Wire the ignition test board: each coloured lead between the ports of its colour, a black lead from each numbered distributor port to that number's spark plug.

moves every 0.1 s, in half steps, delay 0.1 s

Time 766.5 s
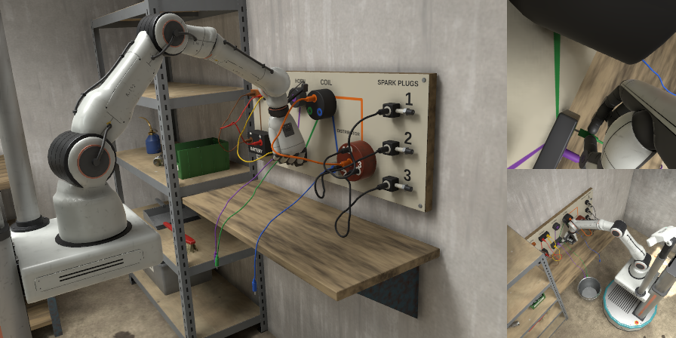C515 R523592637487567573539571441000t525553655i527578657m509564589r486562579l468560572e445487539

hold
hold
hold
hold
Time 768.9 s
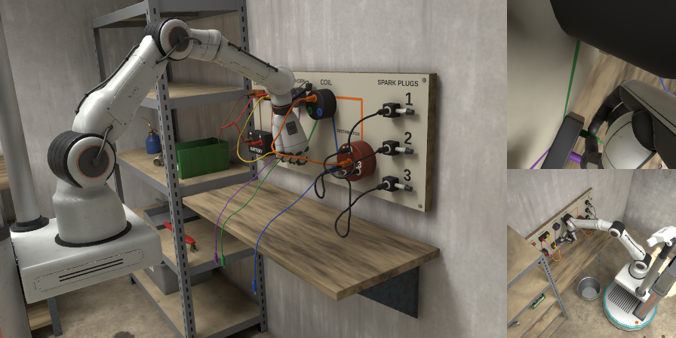C515 R525591638485568571537571440000t523553655i526578658m509564589r486562579l468560572e447490541

hold
hold
hold
hold
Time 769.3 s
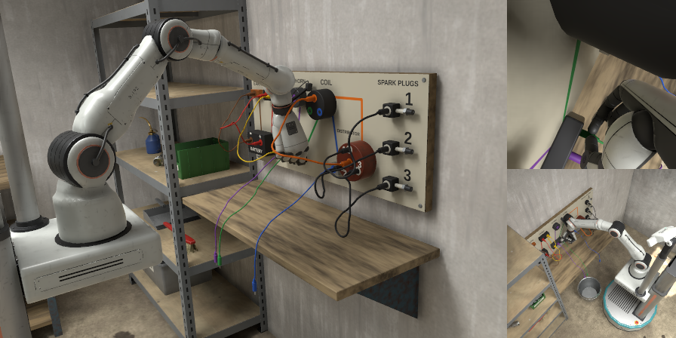C515 R525591638485568571537571440000t523553655i526578658m509564589r486562579l468560572e447490541

hold
hold
hold
hold
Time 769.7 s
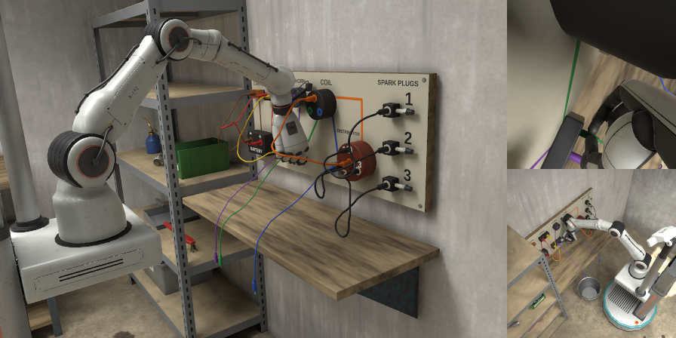C515 R525591638485568571537571440000t523553655i526578658m509564589r486562579l468560572e447490541

hold
hold
hold
hold
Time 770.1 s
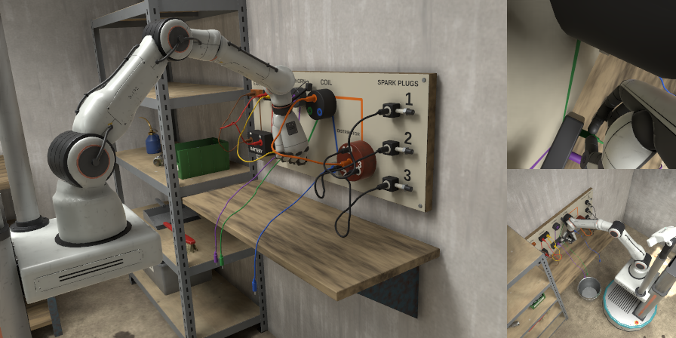C515 R525591638485568571537571440000t523553655i526578658m509564589r486562579l468560572e447490541

hold
hold
hold
hold
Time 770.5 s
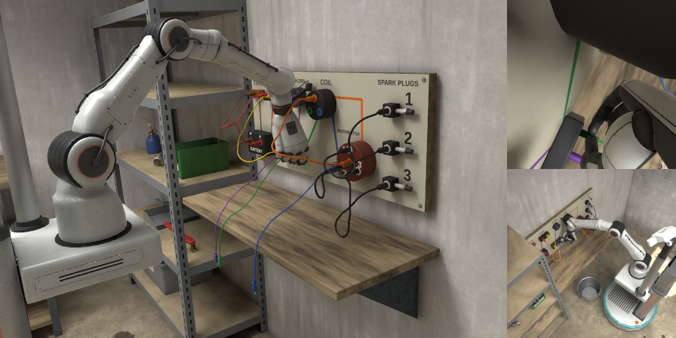C515 R525591638485568571537571440000t523553655i526578658m509564589r486562579l468560572e447490541

hold
hold
hold
hold
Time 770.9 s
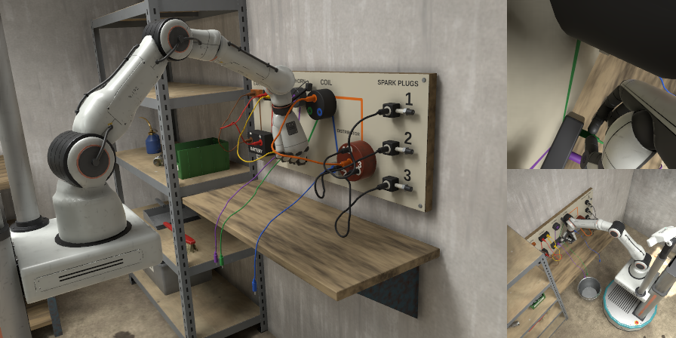C515 R525591638485568571537571440000t523553655i526578658m509564589r486562579l468560572e447490541

hold
hold
R506494499t504521488i504479486
R504496499t502508496i502491496
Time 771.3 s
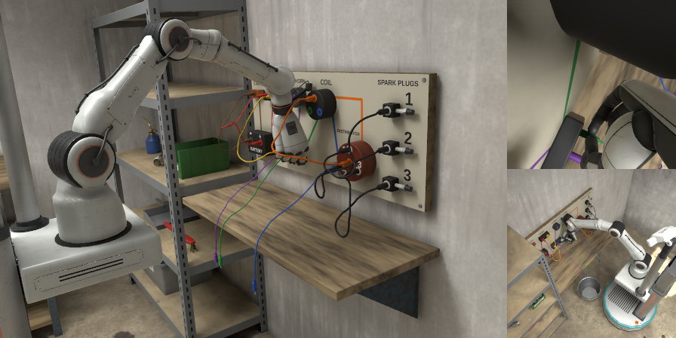C515 R525591638485568571537571440000t523553655i526578658m509564589r486562579l468560572e447490541

R502496498t500499500i499500500
R502496498i499501500
R500498498t500498500i499502500
R498500498t500497500i500502500
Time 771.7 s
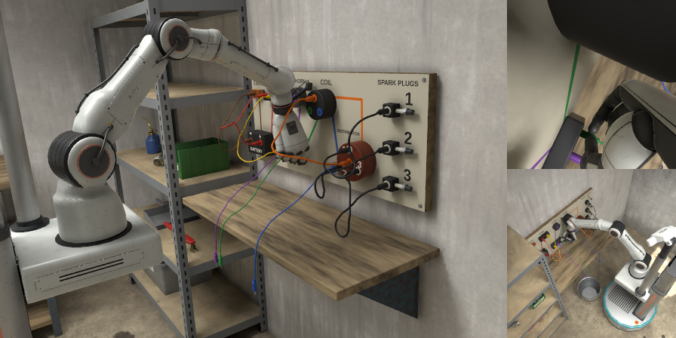C515 R526591638485568572538571440000t523552655i526580658m509564589r486562579l468560572e447489541

Rt500495499i500506499m500500502r500499501l500499501
R497498494t501490500i499511499m500499508r500497505l501498505
R490490481t501489501i499512499m500499508r500495507l501498504
R481480463t501493500m500500509r500497509l501498508
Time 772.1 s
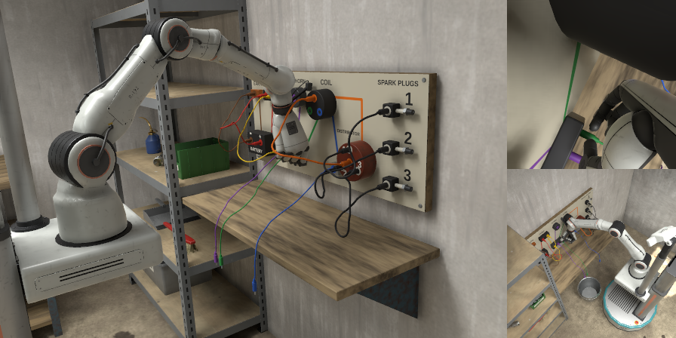C515 R525591638485568571538571440009t523545655i525588657m509563594r486560582l469558575e447489541

R465474447m500500508r500499505l501499505
R446476436m500499507r500500503l500500505
R426484436r500500503l501500502
R411494438m500500502l500500502
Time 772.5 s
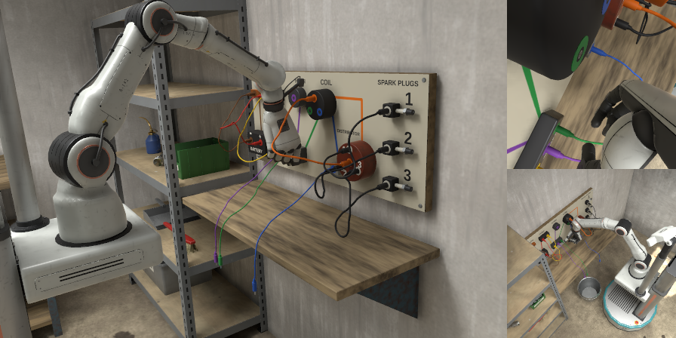C515 R514586625486568572538571441017t524540655i525594657m509562604r486557590l469557582e437477530

R404500437500500502500r500500503l501500502
R405506439499502504500r500500503l500500502
R407522439499506508500l501499501
R413540444502512514500l501499501
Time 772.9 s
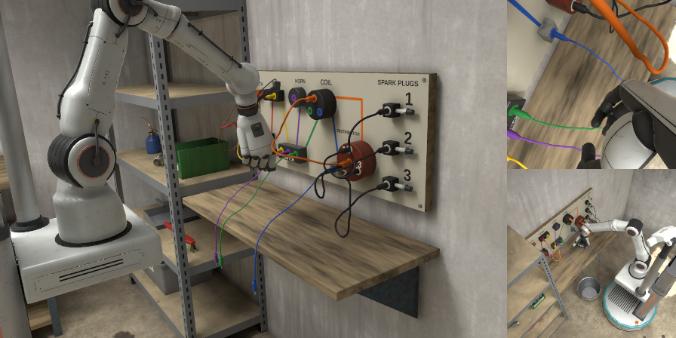C515 R496587614486567573536572440017t524540655i525594657m509562605r486557593l469557584e426469521

R419556445503518521500
R428560448505522523500
R438558453507526525500
R443554458506528527500
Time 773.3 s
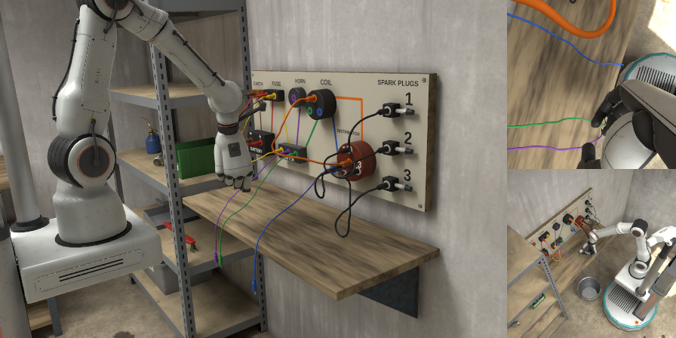C515 R480599603488563577516578439017t524540655i525594657m509562605r486557594l470556584e420466516

R452546465506526527500
R454542466506526527500
R460536468506526527500
R461534473508528527500
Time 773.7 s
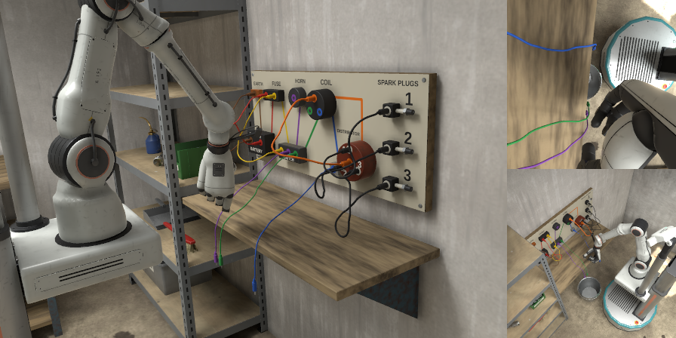C515 R469608596494557582488581443017t524540655i525594657m509562605r486557594l470556584e421466515

R465534475509528525500
R465534473507526525500
R471532476506526527500
R472532480508526527500
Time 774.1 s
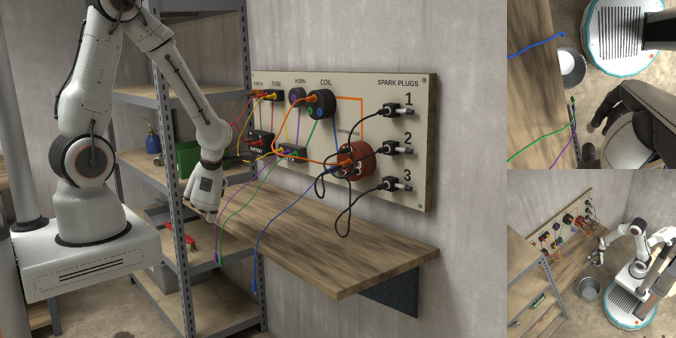C515 R463615591501552586461579453017t524540655i525594657m509562605r486557594l470556584e424467516

R478532485509526525500
R480532485507528525500
R485534488507528525500
R487534490509526525500
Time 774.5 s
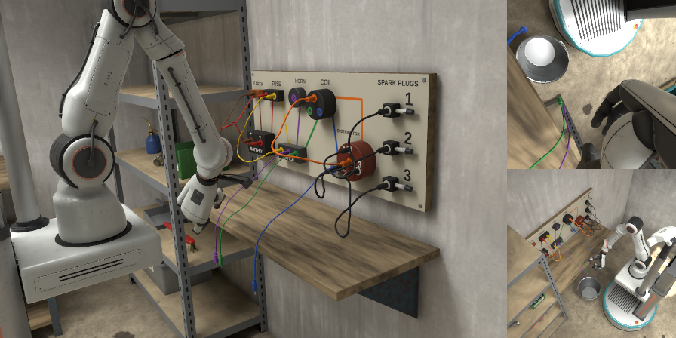C515 R459622588510548587438571468017t524540655i525594657m509562605r486557594l470556584e432471518

R491536493508526527500
R493536495509528525500
R495536495507528525500
R493536495507526525500
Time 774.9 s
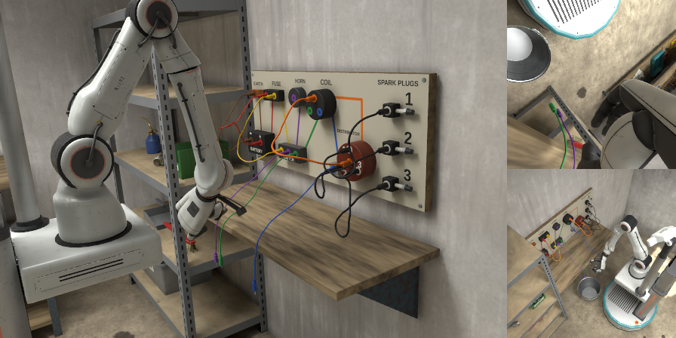C515 R457630588520546587420559487017t524540655i525594657m509562605r486557594l470556584e443477522

R496536497509526525500
R496536497509526525500
R496536497507528523500
R496536499507528523500
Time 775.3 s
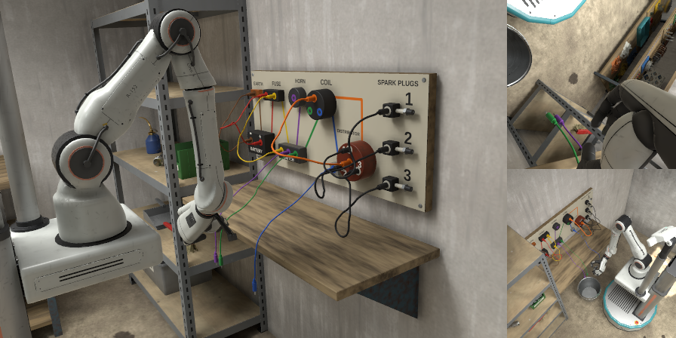C515 R457638588528546584410542507017t524540655i525594657m509562605r486557594l470556584e455487526

R496536499509526525500
R498536500509526525500
R500534502509528525500
R499530504509528525500
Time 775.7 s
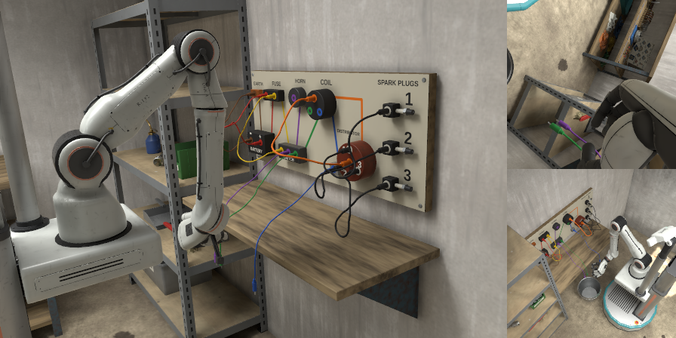C515 R457646588537548580407524528017t524540655i525594657m509562605r486557594l470556584e465498529

R501530506509528525500
R503528508507526523500
R504526513507524521500
R508524515508522519500
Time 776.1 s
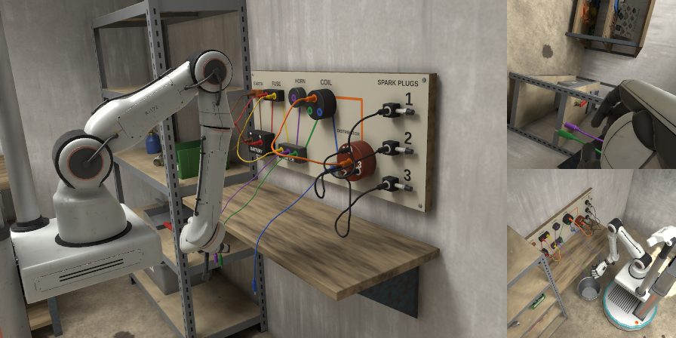C515 R458652590544552574413505548017t524540655i525594657m509562605r486557594l470556584e471510532

R511526520504516515500
R515526524503508506500
R508516515502502502500
R502504502
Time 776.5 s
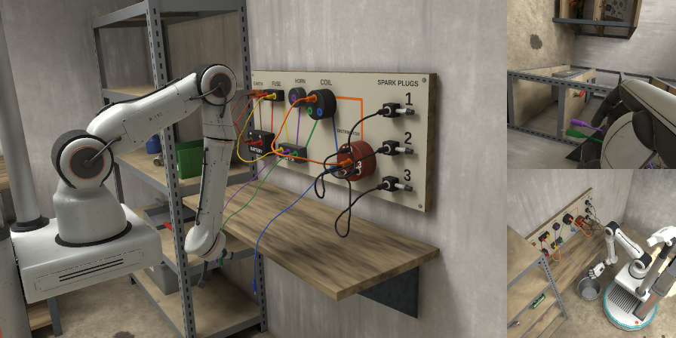C515 R461658595546554571418496557017t524540655i525594657m509562605r486557594l470556584e473518537

hold
hold
R498510502496498497500
R497518506494498497500
R497522510492498497500
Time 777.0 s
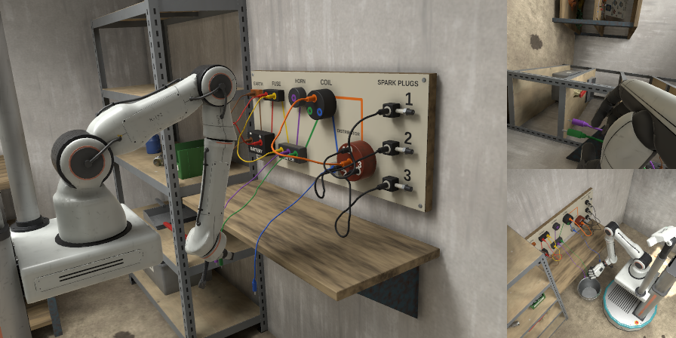C515 R461659595546554570418496557017t524540655i525594657m509562605r486557594l470556584e472519538

R497522510494498497500
R501518510496498499500
R507514511
R507510509
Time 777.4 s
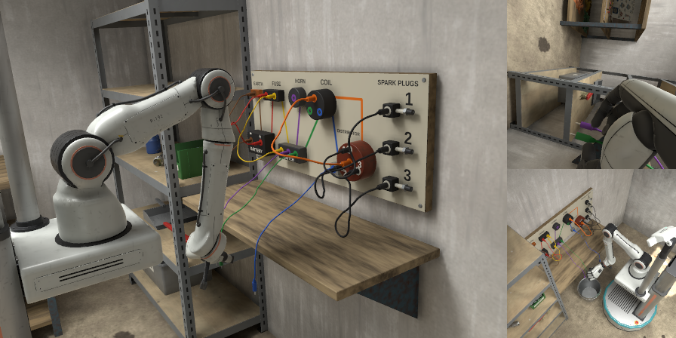C515 R461664598546556569417500556017t524540655i525594657m509562605r486557594l470556584e471521542

R503508506
hold
R500500498
hold
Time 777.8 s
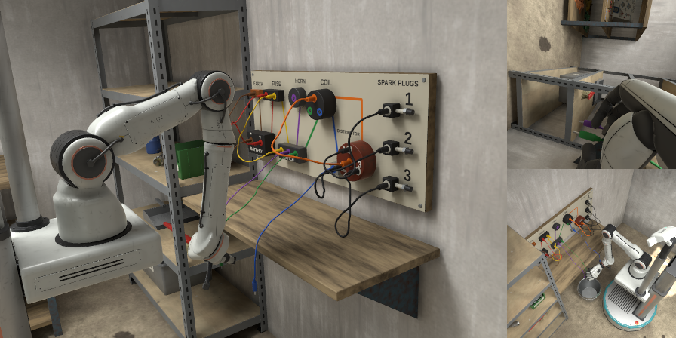C515 R462666600546557569417500555017t524540655i525594657m509562605r486557594l470556584e471522544

hold
Rt501503500i500497500
Rt500505500i500495500
Ri500495500
Rt500503500i500494500
Ri500494500
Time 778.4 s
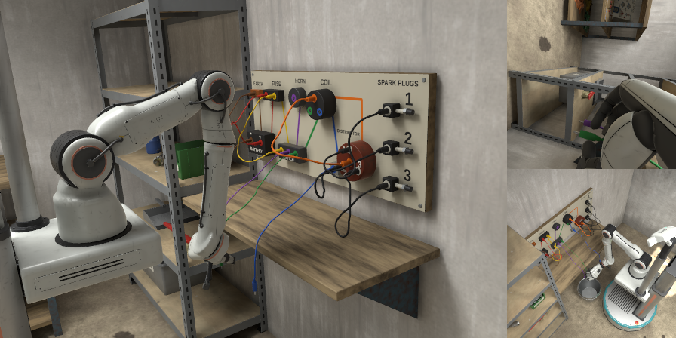C515 R462666600546557569417500556011t524544655i525590657m509562605r486557594l470556584e471522543

Rt500502500i501494500
Rt500502500i501494500
Rt500503500i501494500
Rt500504500i500494500
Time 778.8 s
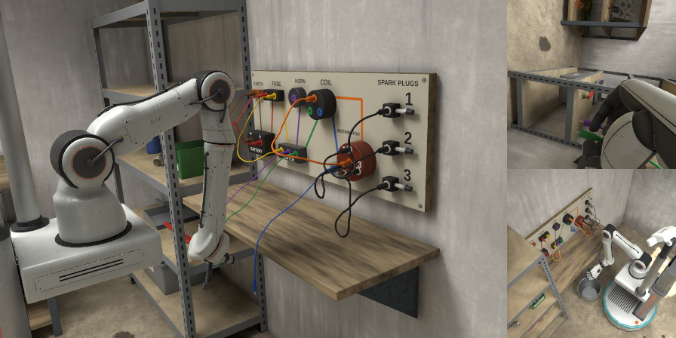C515 R462666600546557569417500556005t524546655i526583657m509562605r486557594l470556584e471522543

Rt500504500i500494500
Rt500499500i500499499
Rt501509496i502491494m500500498r500500498l500500499
Rt503518490i504482488m500499495r500500496l500500496
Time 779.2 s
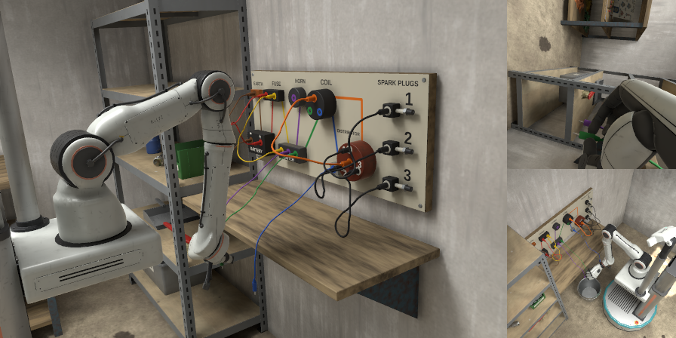C515 R462666600546557569417500556001t524548655i526579658m509562605r486557594l470556584e471522543

Rt504526486i505477484r500500496l501500496
Ri505478486m500500495r500500496l501501496
Rt504525487i505477486m500500495r500500496l501501496
Rr500500496
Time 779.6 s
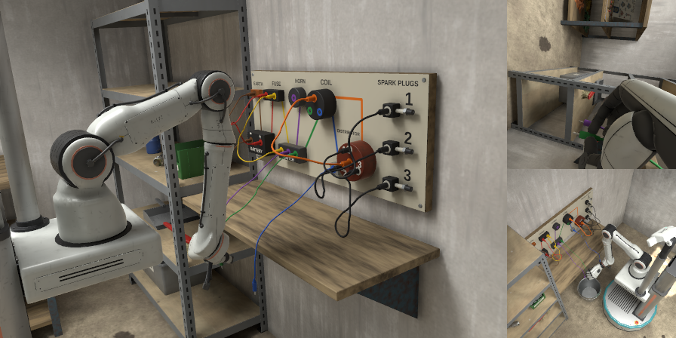C515 R462666599546557569417500556000t524550654i527576656m509561600r486557590l470556580e471522543

Rm500500496r500501496l500501497
Rm500500496r500501496l500501497
hold
Rt504526486m500500496r500501496l500501497
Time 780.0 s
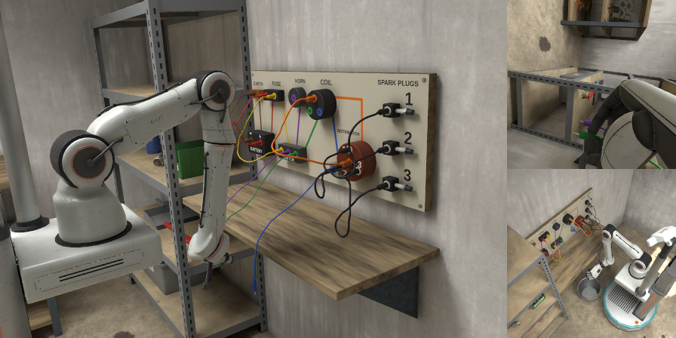C515 R462666600546557569417500556000t524550654i526576656m510562594r486557585l470558576e471522543

hold
Rm500501497r499501497l500501498
R499496496
R493480491m500502499r499502499l500501499
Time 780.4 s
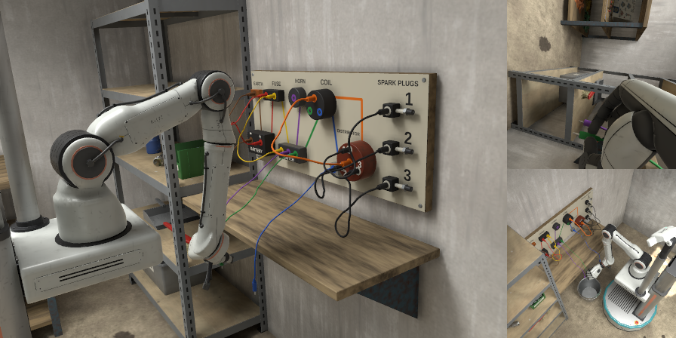C515 R462666599546557569417500556000t524550654i526576656m510562590r486558581l469559573e471522543

R486462482
R481442477
R481424473r500502499
R487410476498496498500
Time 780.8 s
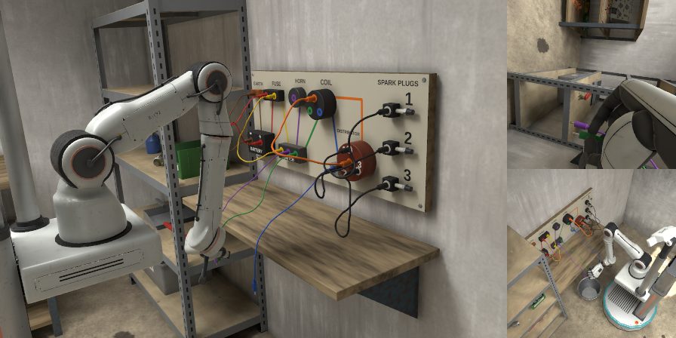C515 R460658596546557568417500556000t524550654i526576656m510564589r486560580l469560572e469515541

R494402481497492494500
R498400484493484489500
R500406484490478487500
R506414489488474484500
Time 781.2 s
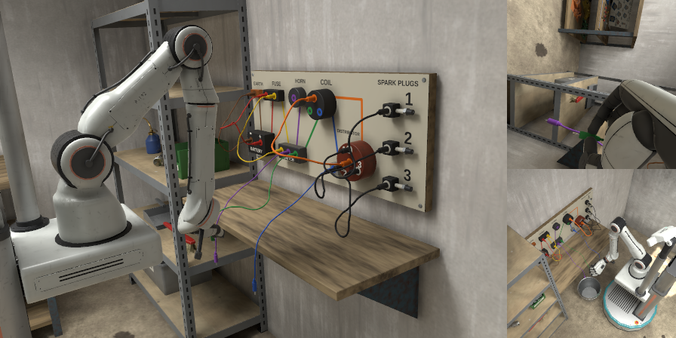C515 R457638592544557570414505550000t524550654i526576656m510564589r486561579l469560572e458492531

R509424493486472482500
R512434500484470482500
R518438504484470482500
R525440509484470482500
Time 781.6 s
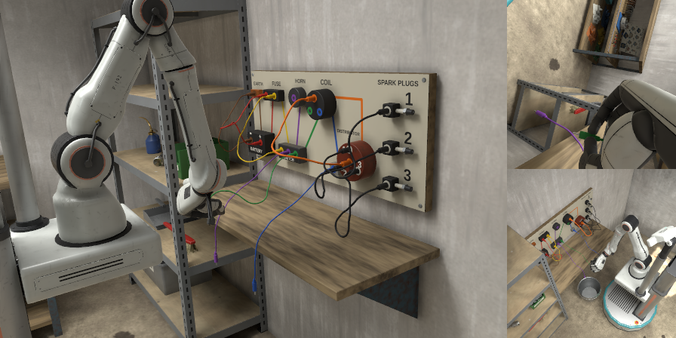C515 R458621591536559572407521530000t524550654i526576656m510564589r486561579l469560572e439474520

R526446514486472482500
R530446518486472482500
R532446520486472482500
R532446520484470482500
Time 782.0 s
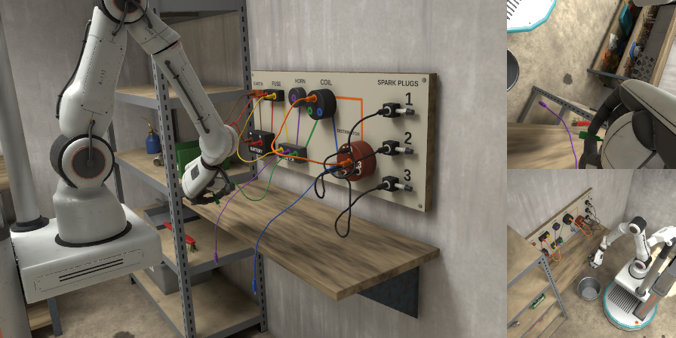C515 R463609594529562573407536507000t524550654i526576656m510564589r486561579l469560572e427468514

R532446520484470482500
R531446522487472480500
R531446522487472480500
R531446522484470482500
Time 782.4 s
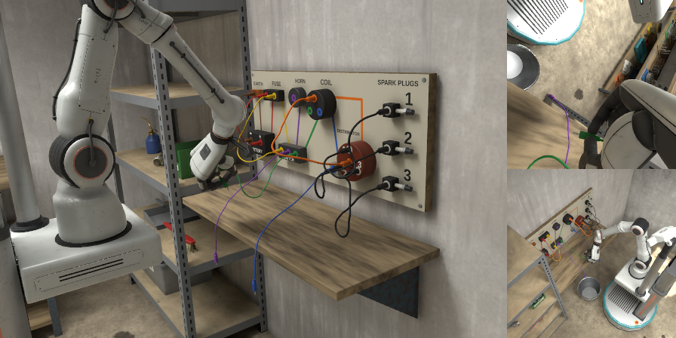C515 R470597599521567571416549479000t524550654i526576656m510564589r486561579l469560572e421466513

R532444520484470482500
R532444518485472480500
R530444516485472480500
R531444512486470482500
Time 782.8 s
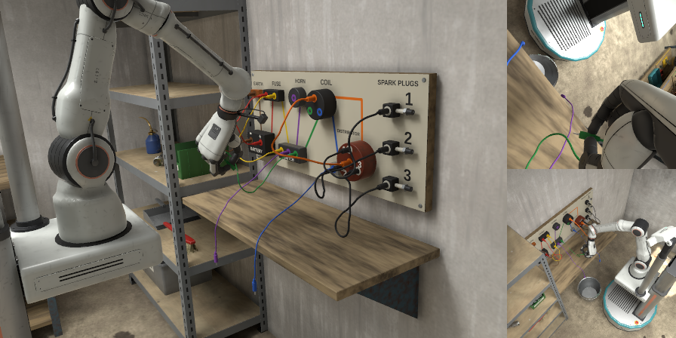C515 R475587602516572568428556458000t524550654i526576656m510564589r486561579l469560572e420466514

R533442508486470482500
R532442504485470480500
R530444504485472480500
R530444504485472480500
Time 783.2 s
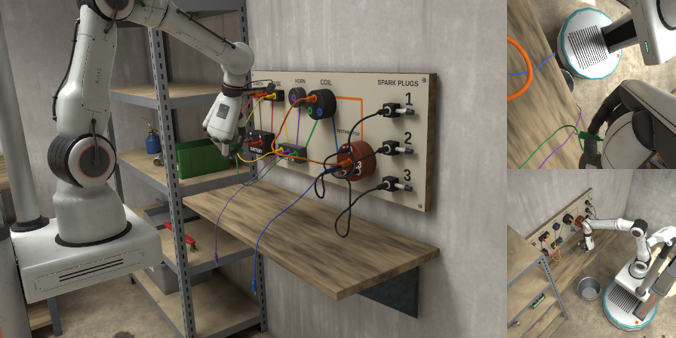C515 R482574604511577563448559438000t524550654i526576656m510564589r486561579l469560572e420466516

R532442504485470480500
R530442502486470482500
R530442502486470482500
R530446502485472480500
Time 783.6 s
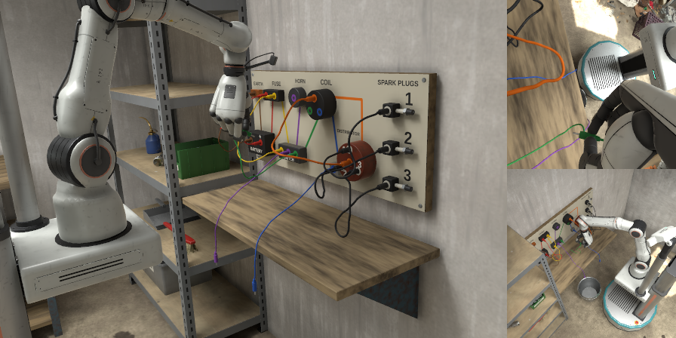C515 R489562605509582557472557422000t524550654i526576656m510564589r486561579l469560572e420467518

R532450502485472480500
R534458501485470480500
R539468497485470480500
R543480494486472482500
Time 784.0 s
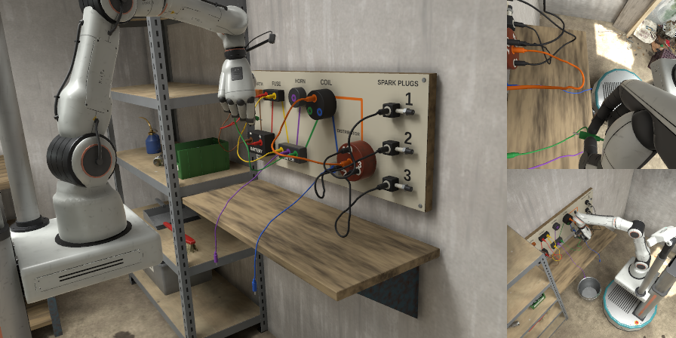C515 R496551605510586549499550413000t524550654i526576656m510564589r486561579l469560572e420468521

R550490491487472480500
R554500489485470480500
R554508489485470480500
R555512493487472480500
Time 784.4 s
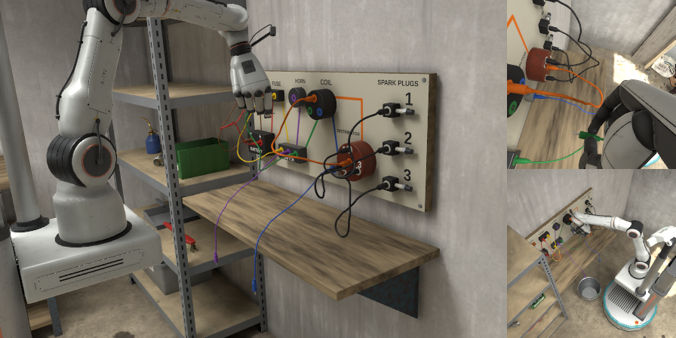C515 R506549603511590542524538411000t524550654i526576656m510564589r486561579l469560572e422469523

R551510497490476483500
R548508500493484489500
R546508502497492494500t504526486i505476484
R532506500499498496500
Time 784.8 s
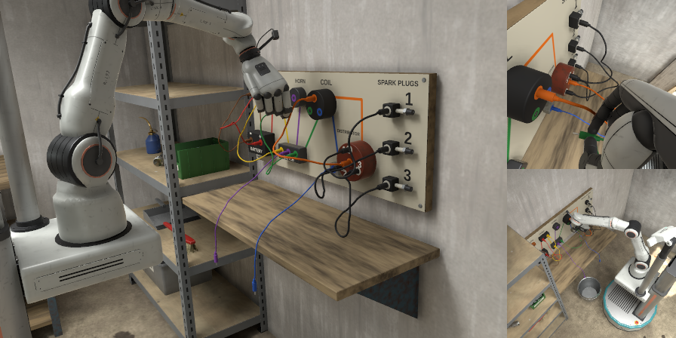C515 R518551603514592537544527414000t524550654i526576656m510564589r486561579l469560572e424470525

hold
hold
hold
hold
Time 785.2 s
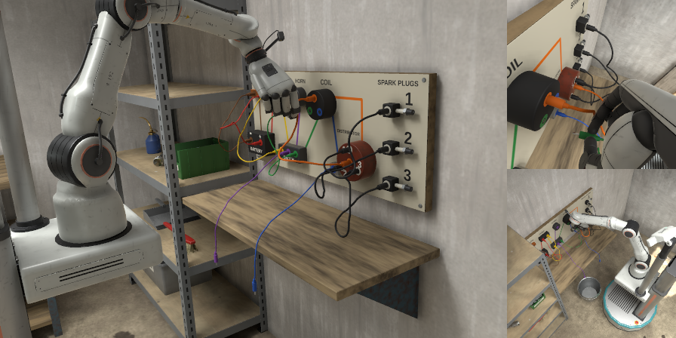C515 R522552603515592536545526415000t524550654i527576656m510564589r486561579l469560572e426471527

hold
hold
hold
hold
R515498508505502491500
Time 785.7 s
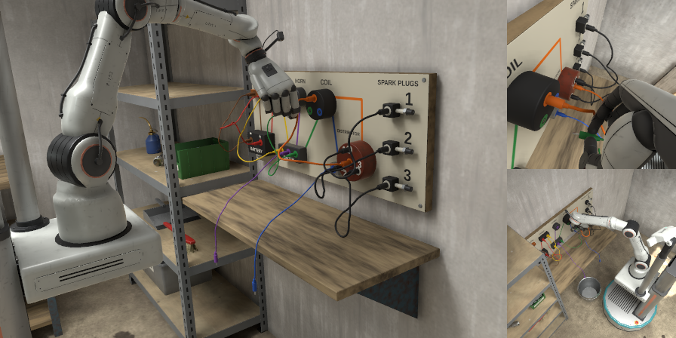C515 R522552604516592536545526415000t524550654i527576656m510564589r486561579l469560572e426471527

R532500518511506481500
R538502521511506479500
R536500521511506479500
R526498514508504483500
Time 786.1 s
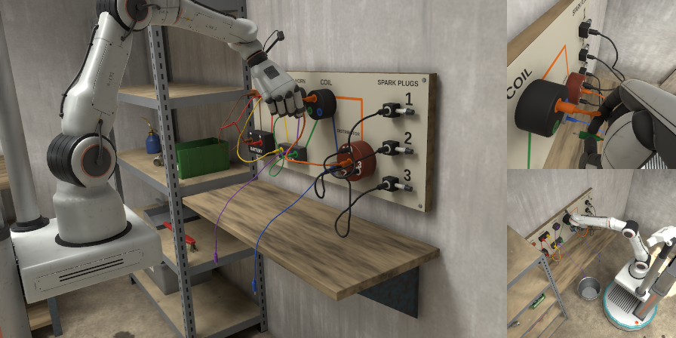C515 R528552607526588540545526415000t524550654i527576656m510564589r486561579l469560572e427472528

R515498506506504489500
R508498501
hold
hold
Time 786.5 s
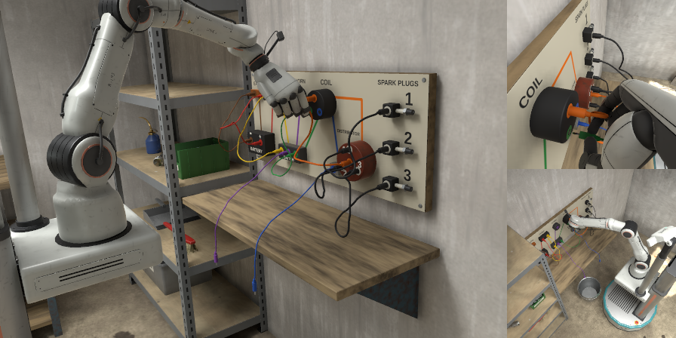C515 R533552610535583543545526414000t524550654i527576656m510564589r486561579l469560572e427473529

R499498496
hold
R502498498
R506498501
R508498501
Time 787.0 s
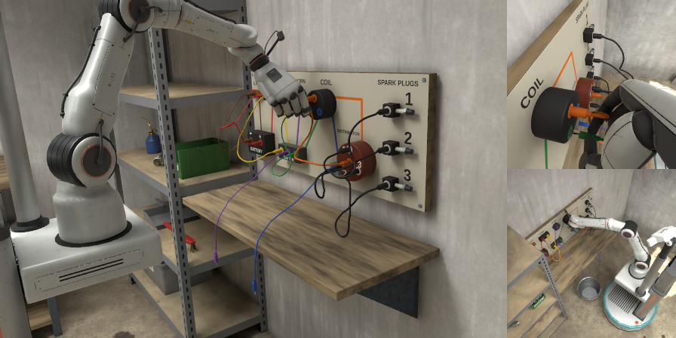C515 R533552611535583543545526414000t524550654i527576656m510564589r486561579l469560572e427473529

R506498499
R504498499
R502498500
R504498501
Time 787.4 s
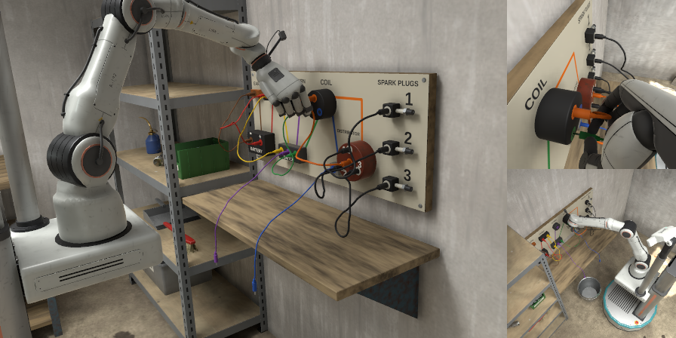C515 R535552611535583543544526414000t524550654i527576656m510564589r486561579l469560572e428473530

R506498501
hold
hold
hold
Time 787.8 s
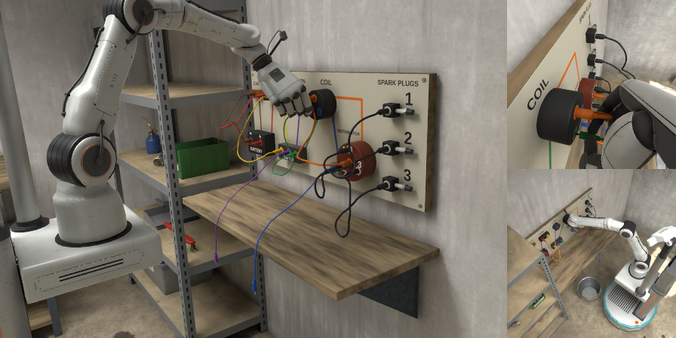C515 R535552612535583543544526414000t524551654i527576656m510564589r486561579l469560572e429474531

hold
R500496498500500502500
R502494500497502506500
R504494501495502509500
R508494503495502507500
R510496503497500504500
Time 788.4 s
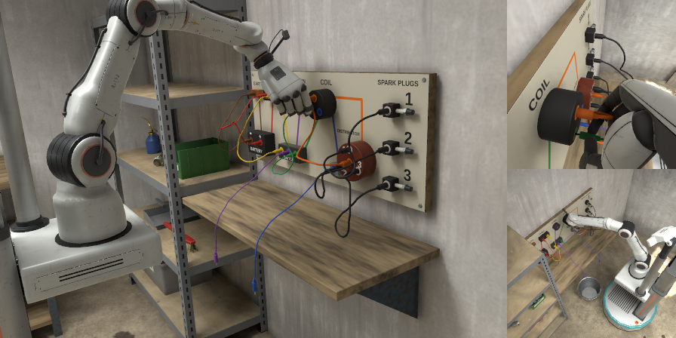C515 R535551612532586541542526413000t524551654i527576657m510564589r486561579l469560572e431475533

R511498506
R511496506
R513496506
R515496508
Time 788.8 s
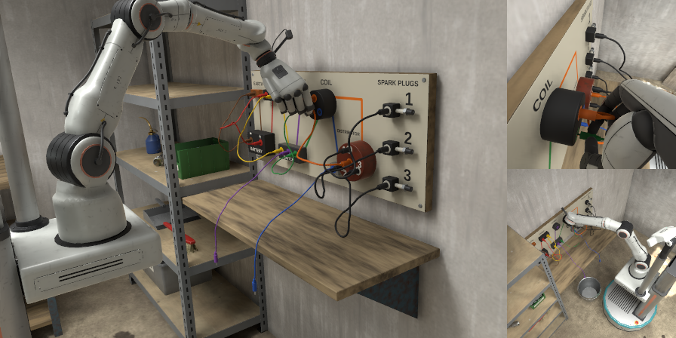C515 R536551612531587540541526412000t522551654i527577657m510564589r486561579l469560572e433477534

R517496508500498500500
hold
hold
R507494505
